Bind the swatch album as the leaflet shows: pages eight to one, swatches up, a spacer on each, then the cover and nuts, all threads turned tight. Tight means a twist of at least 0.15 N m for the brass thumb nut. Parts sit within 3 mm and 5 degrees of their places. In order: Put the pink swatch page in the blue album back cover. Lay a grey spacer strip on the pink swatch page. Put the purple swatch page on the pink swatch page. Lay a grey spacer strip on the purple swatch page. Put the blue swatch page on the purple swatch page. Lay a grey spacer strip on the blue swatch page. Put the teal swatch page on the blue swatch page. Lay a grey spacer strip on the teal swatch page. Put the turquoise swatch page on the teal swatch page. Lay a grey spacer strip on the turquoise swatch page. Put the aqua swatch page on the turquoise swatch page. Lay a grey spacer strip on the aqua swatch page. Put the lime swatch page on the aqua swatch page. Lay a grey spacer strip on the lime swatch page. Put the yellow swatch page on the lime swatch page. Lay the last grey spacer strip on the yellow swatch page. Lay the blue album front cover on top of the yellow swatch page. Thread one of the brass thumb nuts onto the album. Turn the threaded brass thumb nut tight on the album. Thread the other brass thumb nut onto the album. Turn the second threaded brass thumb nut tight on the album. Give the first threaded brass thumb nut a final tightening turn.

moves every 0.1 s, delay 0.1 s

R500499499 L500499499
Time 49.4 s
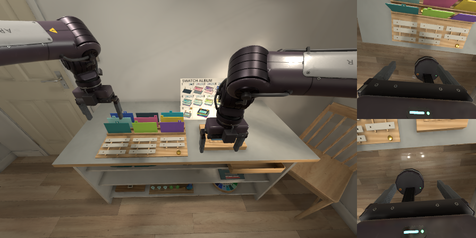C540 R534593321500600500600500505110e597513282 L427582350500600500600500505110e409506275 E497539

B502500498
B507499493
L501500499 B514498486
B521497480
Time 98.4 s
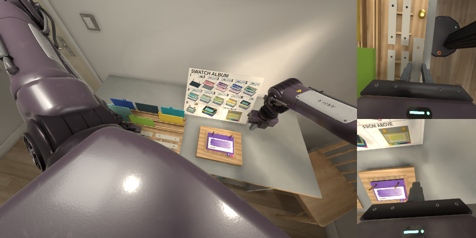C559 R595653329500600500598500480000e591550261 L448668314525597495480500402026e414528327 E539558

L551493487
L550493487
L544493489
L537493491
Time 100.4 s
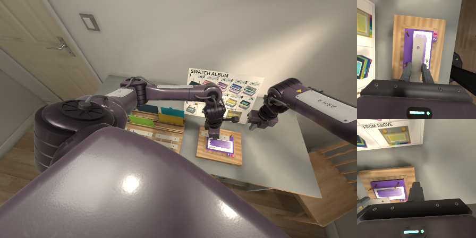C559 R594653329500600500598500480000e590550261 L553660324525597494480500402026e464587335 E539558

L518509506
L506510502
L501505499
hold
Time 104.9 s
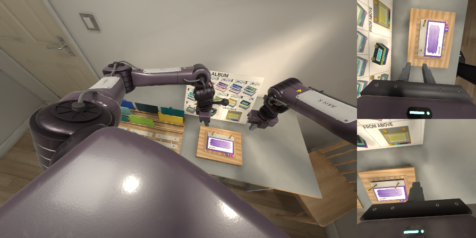C559 R594653329501600500598500480000e591549261 L532649340526596495480500402031e441576338 E539558

L451486519
L450487518
L449490517499500501500
L448493515
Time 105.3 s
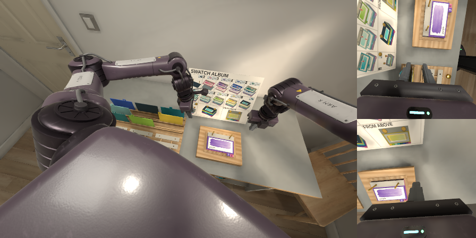C559 R594653329500600500598500480000e591550261 L510644349525597494480499402031e422567334 E539558

L447496513
L447498512
L447500511
L446502511
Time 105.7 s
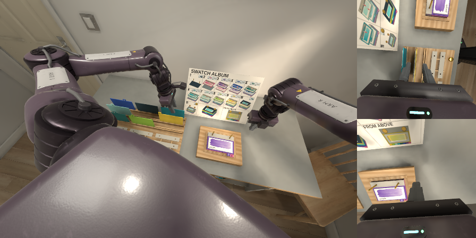C559 R595653329500600500598500480000e591550261 L487643355525597494479499402031e407556325 E539558

L446502510
L446502510
L446503510
L446502510
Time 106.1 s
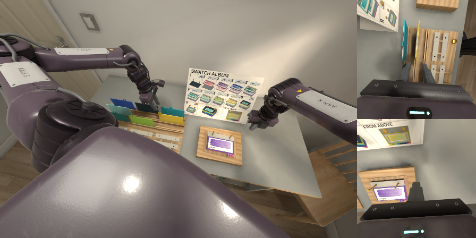C559 R595653329500600500598500480000e591550261 L463645360525597494479499402031e398545316 E539558

L446502510
L446502510
L446502510
L446502510
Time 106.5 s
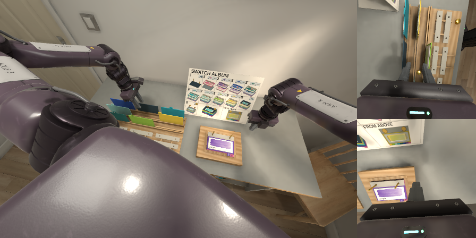C559 R595653329500600500598500480000e591550261 L442646364525597494479499402031e396539311 E539558

L446502510
L447502510
L449502510
L453502508
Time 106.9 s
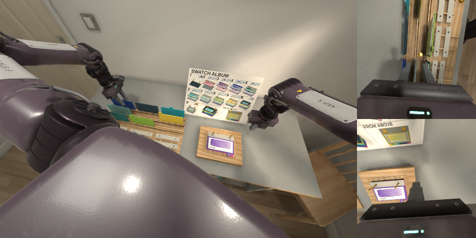C559 R595653329500600500598500480000e591550261 L416647370525597493479499402031e396536310 E539558

L462502506
L474501504
L487499501
hold
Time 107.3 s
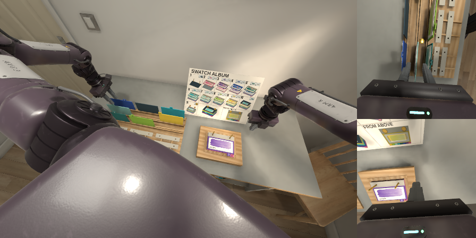C559 R595653329501600500598500480000e592550261 L404648372525597493479499402031e397538312 E539558

hold
hold
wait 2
L501500498
hold
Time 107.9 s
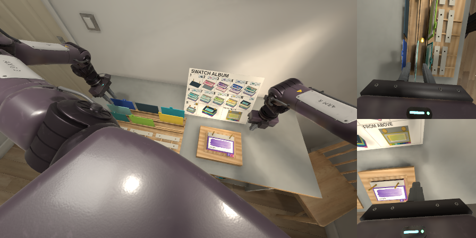C559 R595653329500600500598500480000e591550261 L403648372525597494479499402031e397538312 E539558

hold
hold
L503503509
L505508519
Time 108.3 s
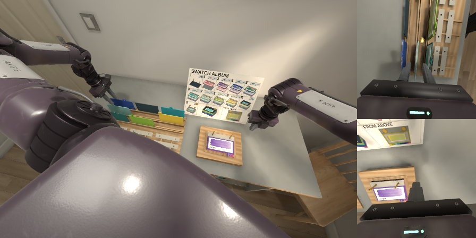C559 R595653329500600500598500480000e591550261 L404649374525597494479499402031e398540314 E539558

L506513523
L506515523500499500500
L505520514
L503523504
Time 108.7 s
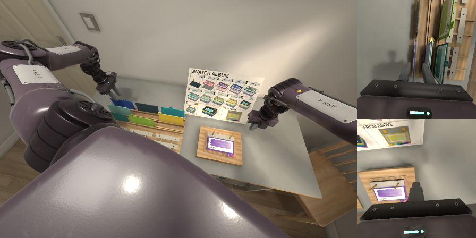C559 R595653329501600500598500480000e591550261 L406655383526596494480499402031e402551319 E539558

L501522498
L500519497500500500469
L500512497
L501505498
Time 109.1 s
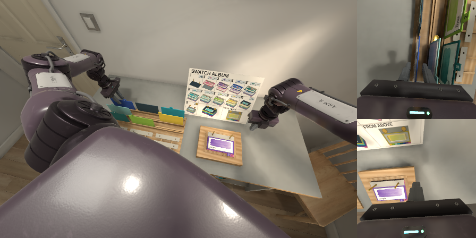C559 R595653329501600500598500480000e592550261 L407665384526596493480498402026e408563324 E539558

hold
hold
hold
hold
hold
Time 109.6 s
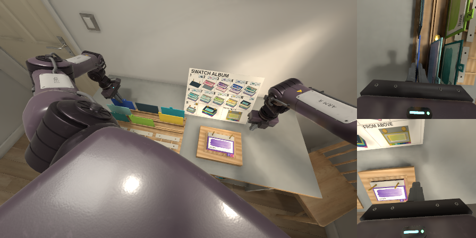C559 R595653329500600500598500480000e592550261 L406665384526596493480498402005e408563324 E539558

hold
L501498496
L502497495
hold
hold
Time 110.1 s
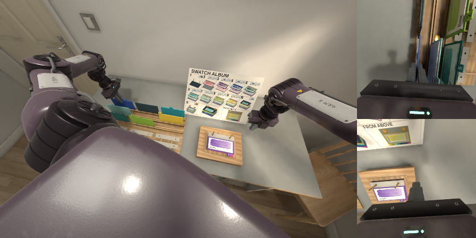C559 R595653329500600500598500480000e592550261 L406665384525596493480499402005e407562323 E539558

L501498495
hold
hold
L501489495
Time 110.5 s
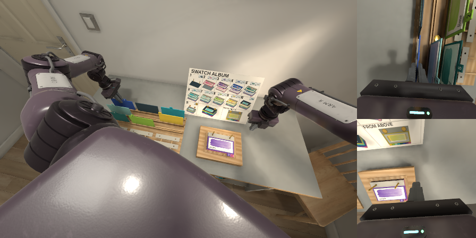C559 R595653329500600500598500480000e592550260 L406665384526596494480499402005e407562323 E539558

L500476495500500500500
L499466494504501500500
L500460491508503498500e479449479
L502454489511504497500e481443472
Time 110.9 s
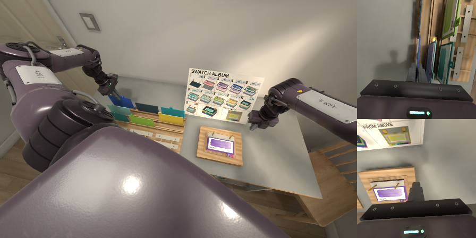C559 R595653329500600500598500480000e592550260 L406652383526597498478504403005e400546317 E539558

L503450488514504496500e483447464
L508452486516505495500
L517460484517506493500
L529474482515506492500
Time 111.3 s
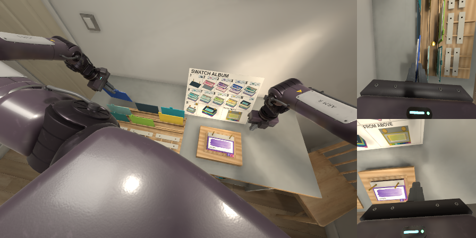C559 R595653329500600500598500480000e591550261 L409635378531594516473524407005e394528304 E539558

L541489481513506493500
L549500481512506493500
L551505481512506493500
L551507480512506493500
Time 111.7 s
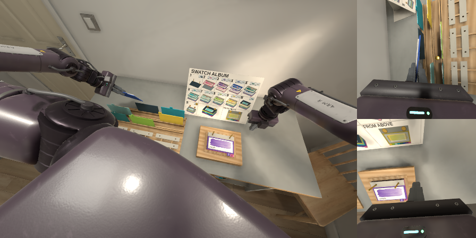C559 R595653329500600500598500480000e591550261 L430632370544584531468547418005e390523288 E539558

L550506479512507493500
L550506479511507493500
L550506479511506493500e497515506
L550506480511506493500e497517510
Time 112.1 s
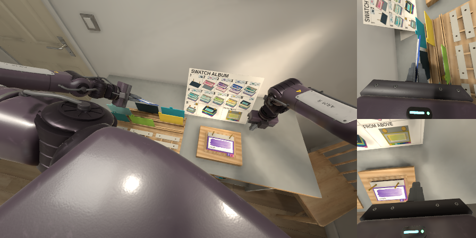C559 R595653329501600500598500480000e591550261 L452635361556573540467564431005e389527288 E539558

L550506480512506493500e500519518
L550506479512506493500e503521525
L550506479511507493500e505524529
L550506479511507493500e509529534
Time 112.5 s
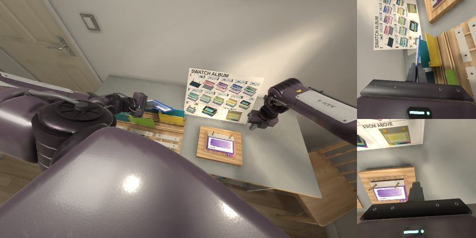C559 R595653329500600500598500480000e591550261 L475638353567559545468578446005e389536298 E539558

L550506478511506493500e514533538
L550505478511505493500
L550506478511505494500
L549506478511504494500
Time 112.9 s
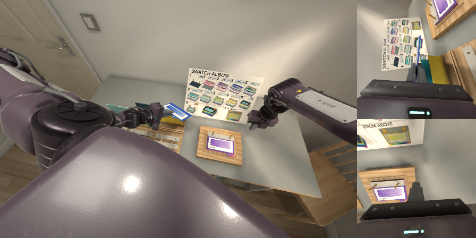C559 R595653329501600500598500480000e591550261 L494640346575546548472588461005e395547310 E539558

L548506477509501495500
L547506476508497496500
L546507475507495496500e548559518
L546507475506492497500e548564504
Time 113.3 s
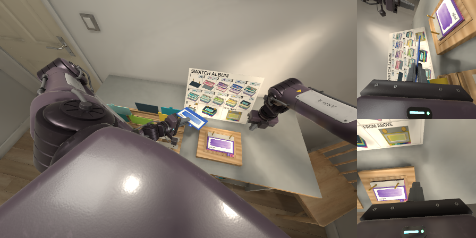C559 R595653329501600500598500480000e591550261 L517644335577532554479594474005e417574328 E539558

L544507474505489498500e545568488
L543507473503487498500e542571470
L542508473502485498500e542570454
L542508473502484498500e541565437
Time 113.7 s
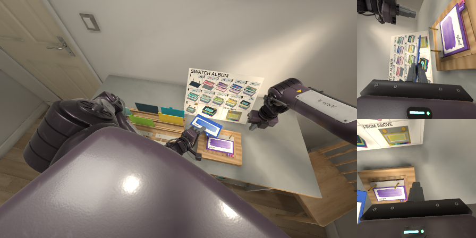C559 R595653329501600500598500480000e591550261 L534648325569528567485596475005e431597322 E539558

L542507473503484498500e540557420
L539508474503484499500e541543415
L536509476502485500500e545526420
L528512482501489499500e538511438
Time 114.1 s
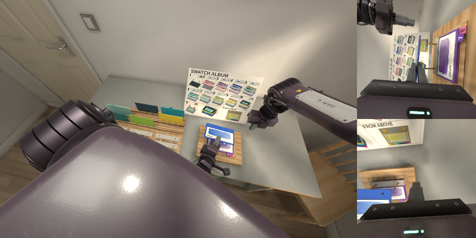C558 R594653330500600500598500480000e590550262 L553652314548524584494597476005e454623282 E539558

L514517490501495499500e520503462
L504515497e506501482
L499507500
hold
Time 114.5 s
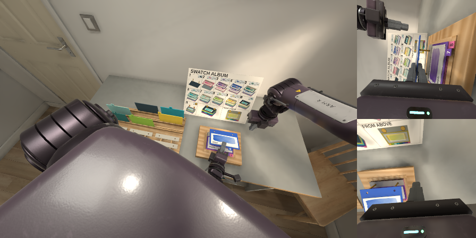C558 R594653330500600500598500480000e590550262 L557658311544523587495597477005e459624271 E539558

L499499500500500500500
hold
L500499500
L500500502e498500499
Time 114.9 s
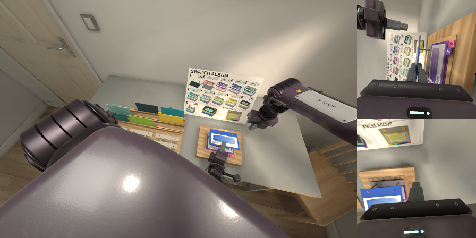C558 R594653330500600500598500480000e590550262 L557658311544523587495597476005e459624271 E539558

L499500503e497500498
L499500501500501500500
hold
L499502499e500500495
